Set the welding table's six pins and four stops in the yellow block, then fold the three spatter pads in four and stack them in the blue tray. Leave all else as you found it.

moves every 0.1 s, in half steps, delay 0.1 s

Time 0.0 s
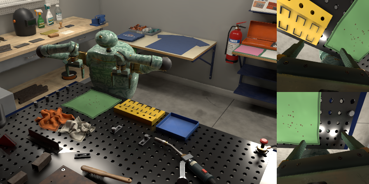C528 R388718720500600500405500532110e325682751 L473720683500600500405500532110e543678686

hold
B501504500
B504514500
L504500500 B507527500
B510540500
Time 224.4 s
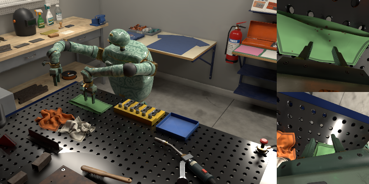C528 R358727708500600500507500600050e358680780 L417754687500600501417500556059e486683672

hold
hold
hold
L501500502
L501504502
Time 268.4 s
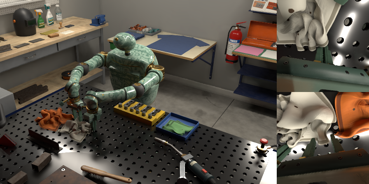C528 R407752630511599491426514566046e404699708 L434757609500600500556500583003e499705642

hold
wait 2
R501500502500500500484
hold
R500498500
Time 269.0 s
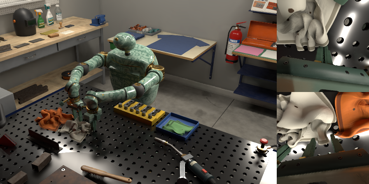C528 R407752630511599491426514566040e404699708 L434757609500600500556500583001e499705642

R500498500
hold
hold
R501498502500500500490
R501498502500500500490
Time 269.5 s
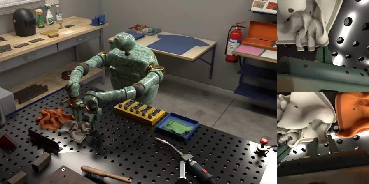C528 R407752630511599491426514566030e404699708 L434757609500600500556500583001e499705642

R500498500500500500493
hold
hold
hold
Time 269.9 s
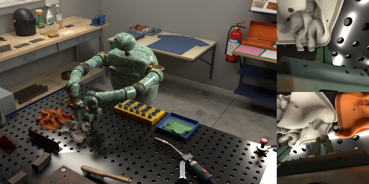C528 R407751630511599491426514566014e404699708 L434757609500600500556500583001e499705642

R501500502498500501493
R501500502498500501493
R500498500500500500495
hold
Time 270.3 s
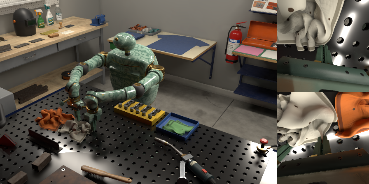C528 R407752630510599490426514566004e403699708 L434757609500600500556500583001e499705642

hold
hold
R499490503 L501492502
R500480504501502502500 L502482503
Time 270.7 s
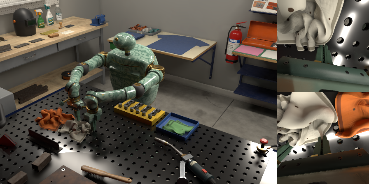C528 R407751630510599491426514566003e404699708 L434757609500600500556500583001e499705642

R500470507 L502466503
R501464509501502502500 L505456504
R500460507503502501500 L505452504
R501460506503502501500 L505456504
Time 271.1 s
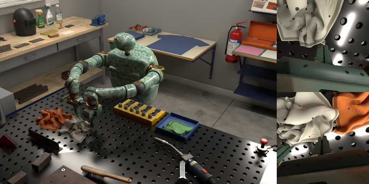C528 R407745631509599491427513567003e403695709 L435750610500600500556500583001e499702642

R501460506501502502500 L503454505
R499460510502502503500 L503456505
R498466508 L503462505
R501476506501502502500 L504472502
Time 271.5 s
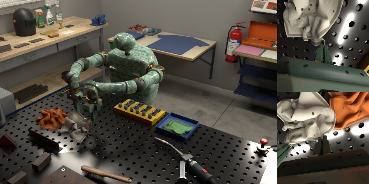C528 R407737633508599492428511568003e405690709 L435741611500600500556500583001e500697642

R501488502 L501484502
hold
hold
hold
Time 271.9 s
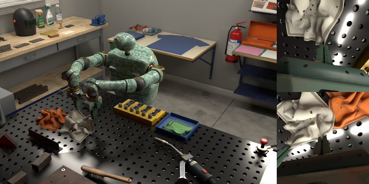C528 R407734633507599493428510569003e406689709 L435738611500600500556500583001e499695643

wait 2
R501498502
L501498502
R500492504498502501500 L504492502497500499500
R501482506497502502500 L505482504495500503500
R501470509494500506500 L506470506491500505500
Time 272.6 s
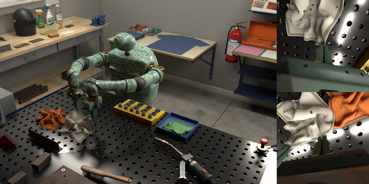C528 R407734633507599492429510569003e405688710 L436738611500600500556500583001e500695643

R502460511491500508500 L510458508490502506500
R499452514489502509500 L511450510489502509500
R500446516487502510500 L511446510487500510500
R500444516486502511500 L511442510486500511500
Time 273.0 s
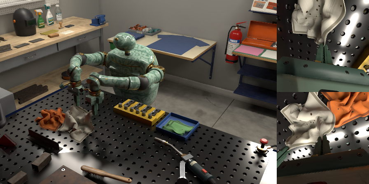C528 R407726635501599486429511569003e399682714 L437730612495600492556509582001e506691641

R500444516487502513500 L512442512485500509500
R500444516488502512500 L512442512486500508500
R500442516488500512500 L513442511486500511500
R500444516487500510500 L512442509486500511500
